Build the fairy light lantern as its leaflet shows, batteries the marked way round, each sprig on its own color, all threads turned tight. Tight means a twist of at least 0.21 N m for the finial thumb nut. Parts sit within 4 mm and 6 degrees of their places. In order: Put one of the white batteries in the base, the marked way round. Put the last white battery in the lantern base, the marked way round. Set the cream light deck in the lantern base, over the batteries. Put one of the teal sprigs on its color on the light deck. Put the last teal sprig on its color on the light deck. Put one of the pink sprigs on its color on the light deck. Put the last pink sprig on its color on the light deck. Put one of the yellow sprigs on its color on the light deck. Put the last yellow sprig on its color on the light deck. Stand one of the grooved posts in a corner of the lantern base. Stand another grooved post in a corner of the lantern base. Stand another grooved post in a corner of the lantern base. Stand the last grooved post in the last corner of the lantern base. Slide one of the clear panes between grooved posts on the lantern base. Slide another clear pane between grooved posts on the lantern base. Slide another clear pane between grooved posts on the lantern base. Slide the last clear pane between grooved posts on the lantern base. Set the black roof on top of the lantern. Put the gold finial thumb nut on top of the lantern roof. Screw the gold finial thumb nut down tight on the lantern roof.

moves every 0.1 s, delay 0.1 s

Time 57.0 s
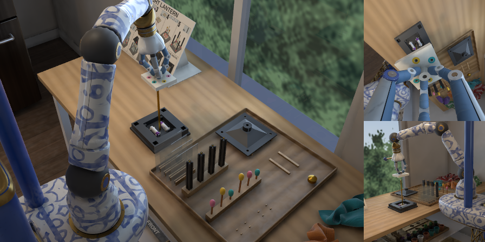C543 R478717537519598491589479460019t500483645i515508645m484508645e448644463

R498508501501500501500
R500506500
hold
R500501500500500500500
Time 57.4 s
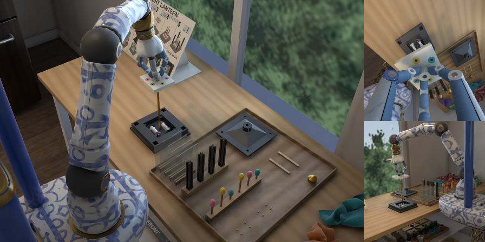C543 R477720537518598492589480460019t500483645i515508645m484508645e448644464

R500500500
hold
hold
R500502499500499500500
R501505498501497501500
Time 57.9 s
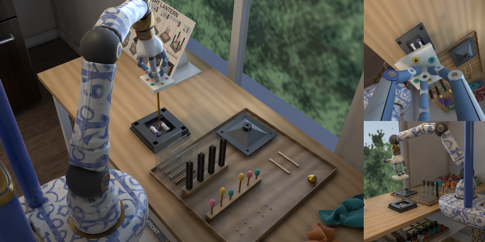C543 R477720537518598492589480460019t500483645i515508645m484508645e448644464

R501508498501497502500
R501509498501497502500
R501510499
R500508500
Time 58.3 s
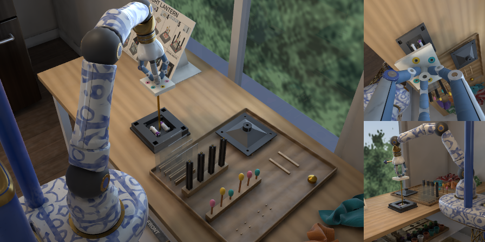C543 R477723537517598494591482463019t500483645i515508645m484508645e449644463

R500505500
hold
hold
hold
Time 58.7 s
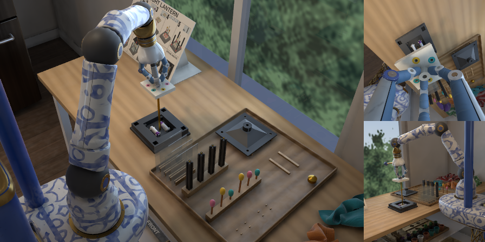C543 R477725537517598494592482464019t500483645i515508645m484508645e449644464

R500503500i494497497m508497496
R499509500i494497498m507497497
R499515500500500499500
R499519500499500497500t500505498i494498498
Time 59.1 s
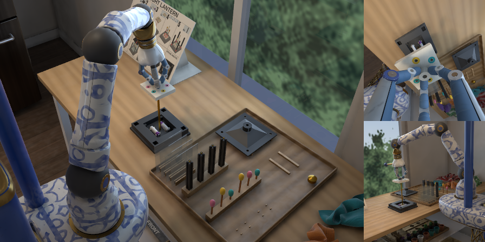C543 R477728537517598494591482464019t500483645i515508645m484508645e449644464

R500521500498500493500t500504498m506497497
R499522500497500490500
R499522500496499488500
R499523500496499488500i495497497
